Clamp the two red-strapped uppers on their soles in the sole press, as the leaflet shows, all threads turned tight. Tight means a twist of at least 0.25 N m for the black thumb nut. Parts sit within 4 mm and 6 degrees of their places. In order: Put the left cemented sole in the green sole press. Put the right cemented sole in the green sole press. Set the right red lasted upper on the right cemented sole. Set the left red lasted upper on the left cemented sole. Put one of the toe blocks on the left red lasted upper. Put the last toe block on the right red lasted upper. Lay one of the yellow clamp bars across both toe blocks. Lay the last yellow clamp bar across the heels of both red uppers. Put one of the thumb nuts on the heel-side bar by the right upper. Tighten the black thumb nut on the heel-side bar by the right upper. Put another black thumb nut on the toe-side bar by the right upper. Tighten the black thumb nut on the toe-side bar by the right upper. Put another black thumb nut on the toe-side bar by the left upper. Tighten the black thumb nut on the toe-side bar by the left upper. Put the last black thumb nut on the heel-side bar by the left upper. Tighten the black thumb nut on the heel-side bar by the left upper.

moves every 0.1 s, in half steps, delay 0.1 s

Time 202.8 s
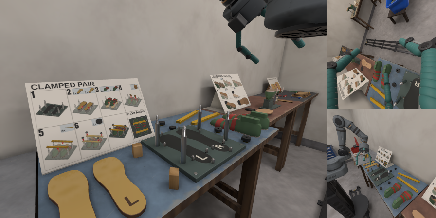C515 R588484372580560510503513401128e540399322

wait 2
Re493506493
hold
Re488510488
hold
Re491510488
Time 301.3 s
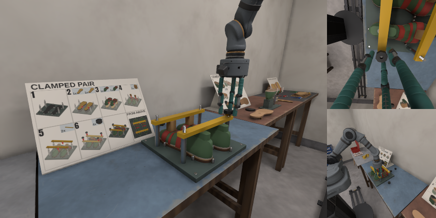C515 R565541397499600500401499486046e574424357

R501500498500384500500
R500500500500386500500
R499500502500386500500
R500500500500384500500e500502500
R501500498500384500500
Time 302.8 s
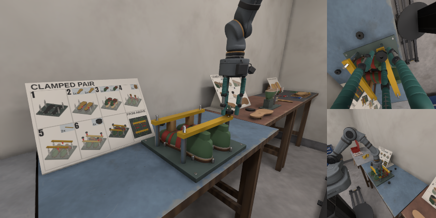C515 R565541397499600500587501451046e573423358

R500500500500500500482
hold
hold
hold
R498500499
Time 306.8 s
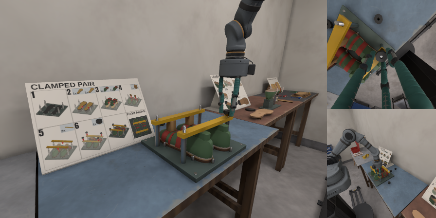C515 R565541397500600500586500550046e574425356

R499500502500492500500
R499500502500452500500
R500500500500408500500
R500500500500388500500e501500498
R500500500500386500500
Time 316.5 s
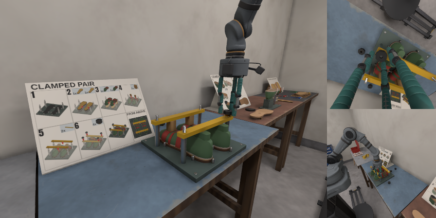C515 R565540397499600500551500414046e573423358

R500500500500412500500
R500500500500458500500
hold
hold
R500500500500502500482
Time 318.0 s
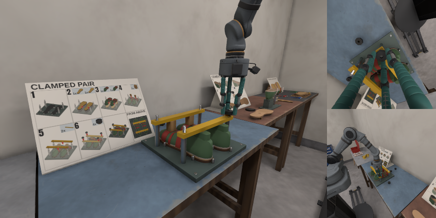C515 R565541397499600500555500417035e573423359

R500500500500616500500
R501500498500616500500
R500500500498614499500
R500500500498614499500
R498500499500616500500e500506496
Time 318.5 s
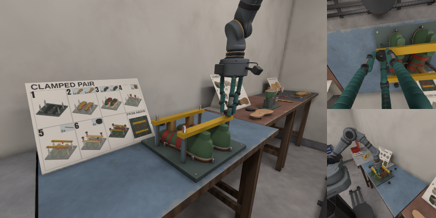C515 R565541397500600500452500412035e573424358

R498500499500616500500
R498500499499614502500
R498500499499614502500
R498500499499616502500
R498500499499616502500e503504495
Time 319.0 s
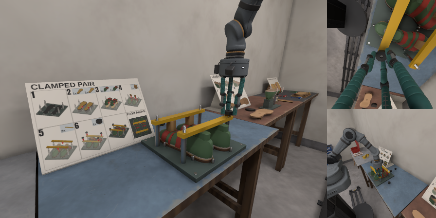C515 R566541397500600500400500502035e574424357

R498500499499616502500
R498500499499616502500
R498500499499616502500
R497500501499614502500
R497500501499614502500e504504493
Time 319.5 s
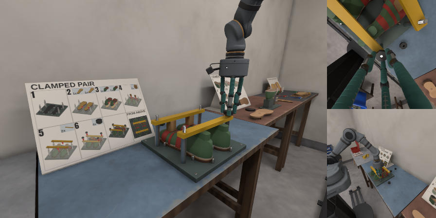C515 R566541397500600500456500590035e574425357

R497500501499616502500
R497500501499616502500
R499500502499616502500
R499500502502616501500
R499500502502608501500
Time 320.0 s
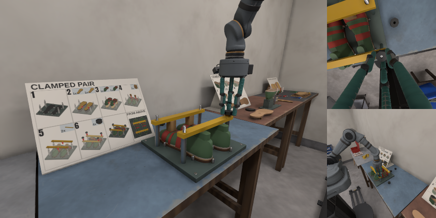C515 R565541397500600500559500580035e574425357

R499500502500566500500
R499500502500522500500
hold
hold
R499500502502500501511
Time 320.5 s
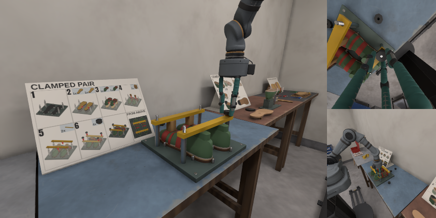C515 R565541397500600500586500550035e574425357

hold
R500500500
hold
R501500498500474500500e503506495
R500500500500426500500
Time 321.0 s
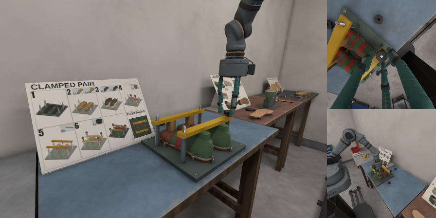C515 R565541397499600500585500552046e574425356

R500500500500394500500
R500500500500384500500
R500500500500382500500
R500500500500382500500e501502498
R500500500500382500500
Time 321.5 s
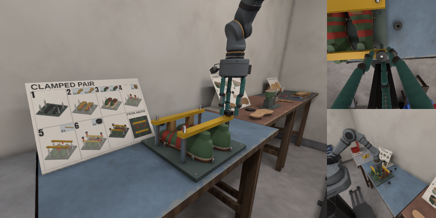C515 R565541397499600500501500600046e574425356

R500500500500382500500
R500500500500384500500
R500500500500384500500
R502500501500382500500
R500500500500382500500e500504500
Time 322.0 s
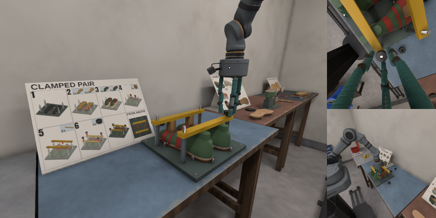C515 R565541397500600500411500546046e574424358

R500500500500382500500
R501500498500384500500
R500500500500384500500
R499500502500382500500
R499498502500382500500e500502500
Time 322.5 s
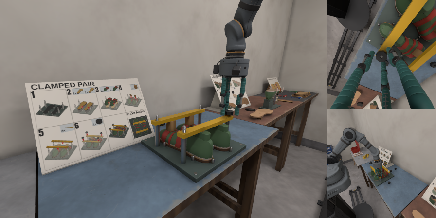C515 R565541397500600500420500440046e573424358

R500498500500382500500
R501500498500382500500
R500500500500384500500
R500500500500410500500
R500500500500456500500
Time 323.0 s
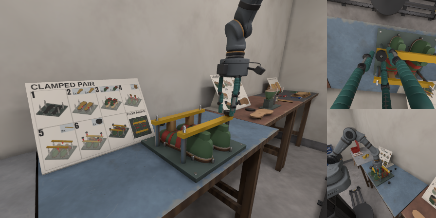C515 R565541397499600500516500401046e573423358

hold
R500500500
hold
R500500500500502500482
hold
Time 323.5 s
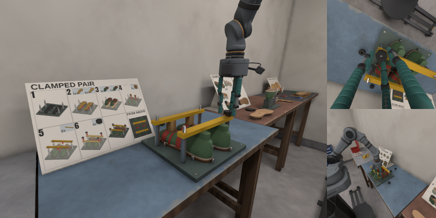C515 R565541397499600500526500403045e573423359

hold
hold
hold
hold
hold
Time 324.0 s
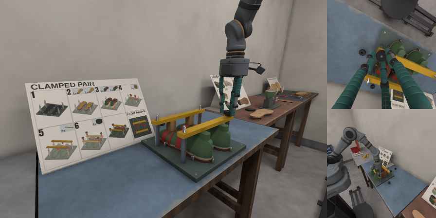C515 R566541397499600500526500403035e573423359

hold
R498500499500526500500e501504494
R498500499500574500500
R498500499500606500500
R498500499500618500500
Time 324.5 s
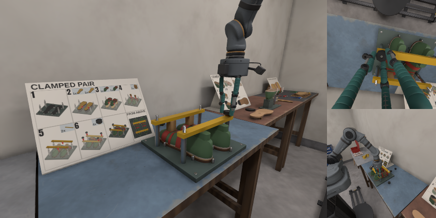C515 R566541397500600500479500402035e574424358

R497500501500618500500
R497500501499618502500e503504495
R497500501499618502500
R497500501499618502500
R499500502499618502500
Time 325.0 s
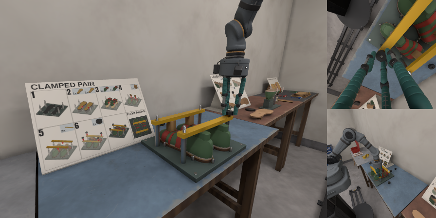C515 R565541397500600500403500476035e574424357

R499500502499618502500e504504498
R499500502499618502500
R499500502499618502500
R499500502499618502500
R499500502500618500500e501504494
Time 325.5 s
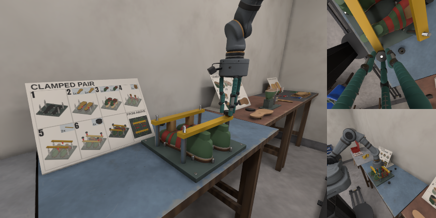C515 R565541397500600500436500577035e574424357

R500500500500618500500
R500500500499618502500
R500500500499618502500
R500500500499618502500
R500500500499610502500
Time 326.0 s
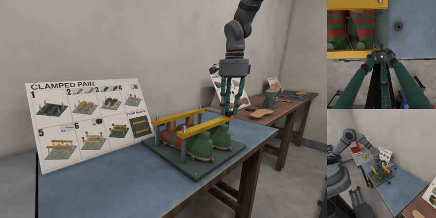C515 R565541397500600500540500591035e574425357

R500500500500596500500e502506497
R501500498500580500500
R501500498500566500500
R501500498500546500500
R501500498499524502500
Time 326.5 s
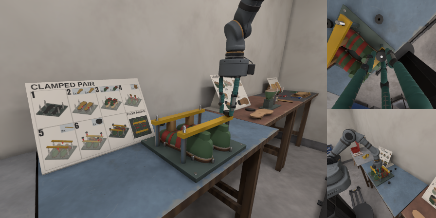C515 R565541397500600500589500546035e574426356

hold
hold
R501500498500504500513
hold
hold
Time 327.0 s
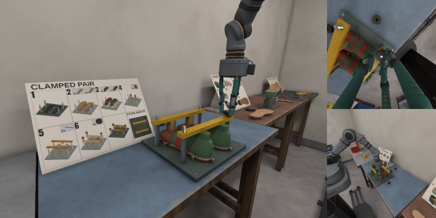C515 R565541397499600500590501543039e574426356

R500500500
hold
hold
hold
hold
R500482500500500500505
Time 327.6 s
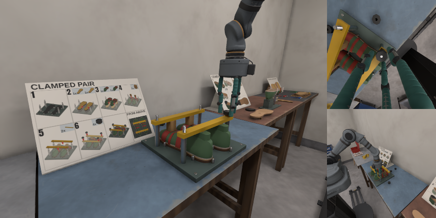C515 R565541397499600500590501543048e574426356

R499466502500494500500
R502458508500466500500
R502458515500434500500
R501466522500410500500
R503478525500396500500e502496508
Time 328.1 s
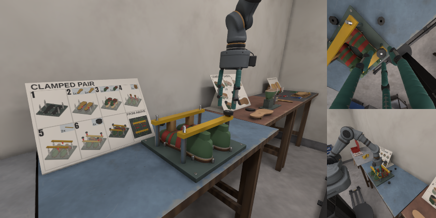C515 R565531399499600500571500571053e575420355

R503488525500390500500e502504513
R503492525500388500500e499504521
R503496525500388500500e499506521
R502500527500388500500
R501502524500390500500
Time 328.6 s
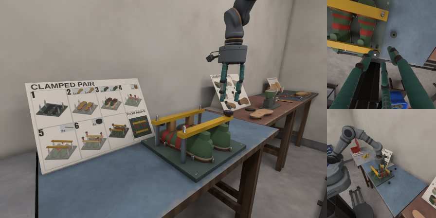C515 R566529406500600500475500597053e575421360

R503504525500390500500
R503506525500388500500
R503510525502388501500
R503514525502390501500
R501516524500390500500e497516524
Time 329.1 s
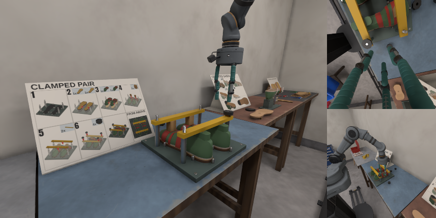C515 R567531413500600500403500526053e574423367

R501520524500390500500e499520528
R501526524500390500500e499518528
R503532525500390500500e499522532
R502540527500388500500
R503556525500388500500
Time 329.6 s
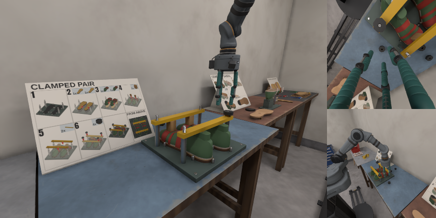C515 R568538420500600500429500429053e574429375

R504570524500394500500
R502582520502414501500
R501584514502440501500
R500568507502468501500
R501546503502488501500e500536507
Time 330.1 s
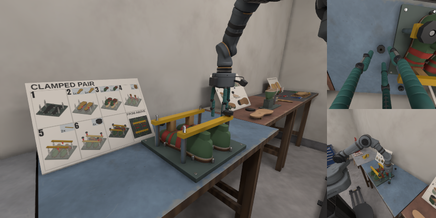C515 R568558425500600499500499400053e573442386

R500522500502496501500
hold
hold
hold
hold
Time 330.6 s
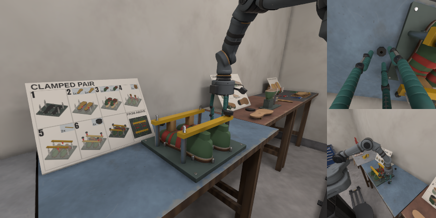C515 R568562426500600500504500400053e573445386

R500512500
R499526502
R498536503
R499538502
R500532500
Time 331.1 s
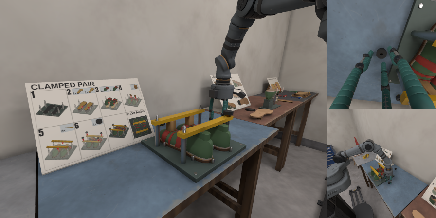C515 R568569426500600500504500400053e573450389

R500522500
R500510500
hold
hold
R500500500500500500473
hold
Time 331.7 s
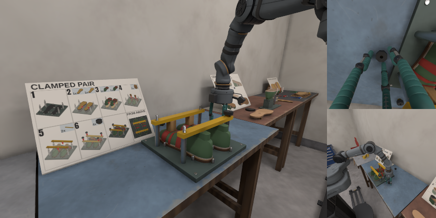C515 R568572426500600500503500400052e573452389

hold
hold
hold
hold
hold
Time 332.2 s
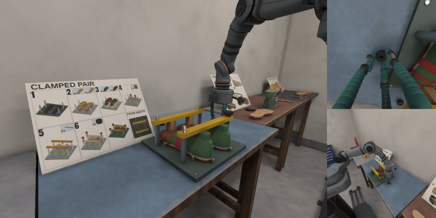C515 R568572426500600500503500400035e573452389

hold
R500496500
R500484500
R500468500
R500442500
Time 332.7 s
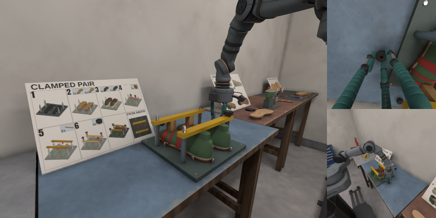C515 R568569426500600500504500400034e573449388

R498422499498498499500
R491406499498488499500
R482400498498476499500
R467400496498458499500e485442467
R455404496498438499500
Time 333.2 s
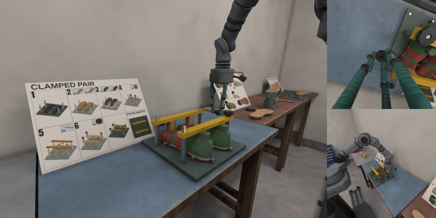C515 R564544426500600500522500402034e571432381

R438416495498418499500
R428432496498404499500
R428452496498404499500
R437468496499414502500
R453484497499436502500
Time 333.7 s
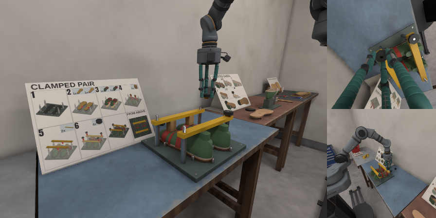C515 R547527424501600500586499450034e563424376

R468492499499456502500
R484498500499478502500
hold
R500500500502500501500
hold
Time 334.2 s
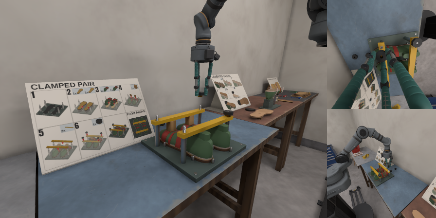C515 R542526424500600500595500468034e561423377

hold
hold
hold
R502514501
R505530503e498522508
R507538504
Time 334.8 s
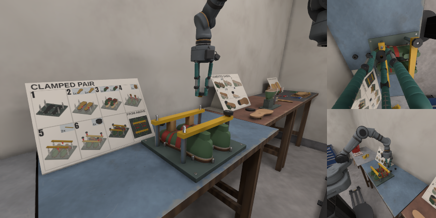C515 R543528424500600500595500468034e561425377

R504536500
R502526501
R500516500
R500512500
R501512498
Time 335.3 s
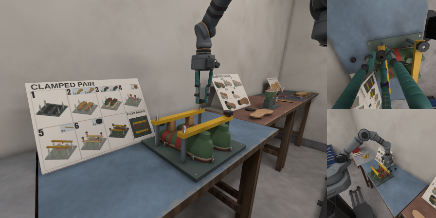C515 R543536425500600500595500468034e561429379

R500512500
R500510500
hold
hold
R500500500
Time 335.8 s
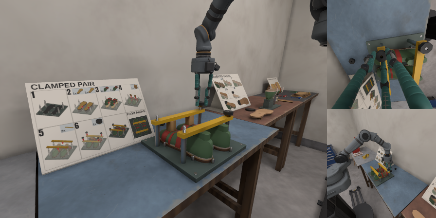C515 R543538425500600500595500468034e560430380

hold
R500502500
R500510500
R500516500500508500500
R500512500500548500500
R498504499500594500500
R498504499500616500500
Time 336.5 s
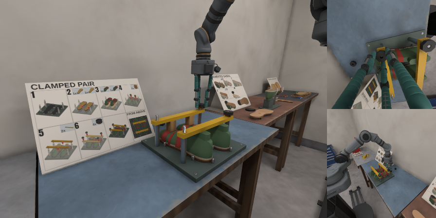C515 R544540425500600500584500446034e560432380

R499504497500620500500e499514490
R499504497500618500500
R499504497500618500500
R499504497500620500500
R499504497500620500500e501516487
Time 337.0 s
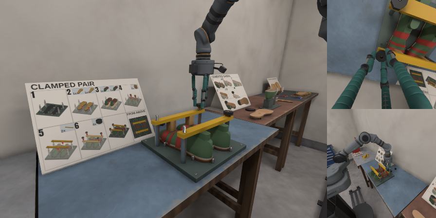C515 R544540425500600500488500401034e560435378

R499504497500620500500
R498504496502620501500
R498504496502620501500
R497504498500620500500
R497504498500618500500
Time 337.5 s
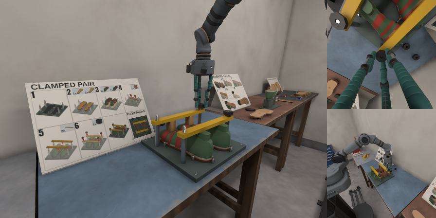C515 R544540425500600500405500468034e560438377

R497504498502618501500e501514487
R497504498502620501500
R497504498502620501500
R497504498502620501500
R497504498500620500500
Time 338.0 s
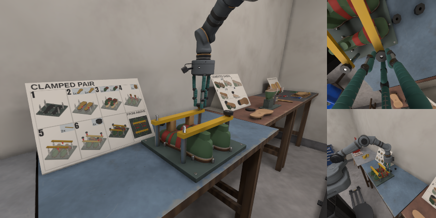C515 R544540425500600500430500571034e561440375

R497504498500618500500
R498504499502618501500e502518489
R498504499500620500500
R498504499500620500500
R498504499500620500500
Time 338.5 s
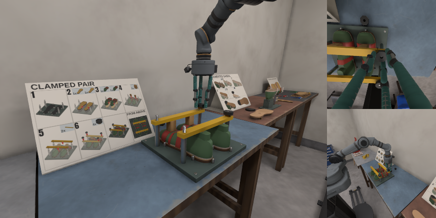C515 R544540425500600500533500594034e561444373

R498504499500612500500
R498504499500570500500
Re499512497
R498504499500504500500
hold
